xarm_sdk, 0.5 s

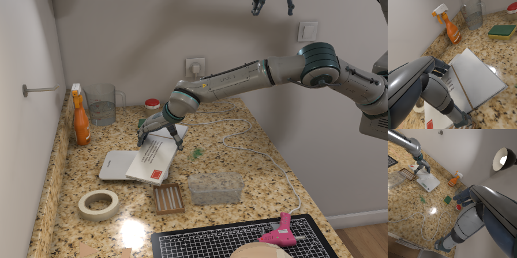R 461 133 469, 0 0 -100, 73 68 0, 93, tips 15 -10 122, 21 103 119, 4 105 123, -13 105 119, -28 101 98. L 590 564 134, 4 -13 -99, -97 -23 -1, 93, tips 15 17 120, 22 -109 117, 4 -107 122, -12 -107 119, -28 -97 101. Camera -113 1358 756, 52 -71 -48, -81 -59 0
right.set_servo_cartesian([461.1, 132.9, 469.3, 179.9, -0.1, 132.8])
right.set_gripper_position(850)
right.move_thumb(14.8, -9.7, 122.0)
right.move_index(21.3, 103.4, 119.1)
right.move_middle(3.9, 105.1, 122.9)
right.move_ring(-12.6, 105.4, 119.5)
right.move_little(-28.4, 101.5, 98.4)
left.set_servo_cartesian([589.8, 564.1, 134.3, -179.7, -7.8, -76.8])
left.set_gripper_position(850)
left.move_thumb(15.4, 16.9, 119.6)
left.move_index(21.6, -109.0, 116.8)
left.move_middle(4.0, -106.8, 122.4)
left.move_ring(-12.4, -107.1, 118.5)
left.move_little(-28.2, -96.6, 100.5)

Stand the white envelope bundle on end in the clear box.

right.set_servo_cartesian([461.1, 132.5, 469.4, 179.9, 0.0, 132.8])
left.set_servo_cartesian([532.7, 569.5, 183.0, -182.8, -28.9, -76.8])
left.move_thumb(11.4, -1.1, 121.6)
left.move_index(20.8, -89.6, 122.6)
left.move_middle(4.0, -94.4, 124.0)
left.move_ring(-11.4, -104.0, 119.3)
left.move_little(-28.3, -96.6, 100.5)
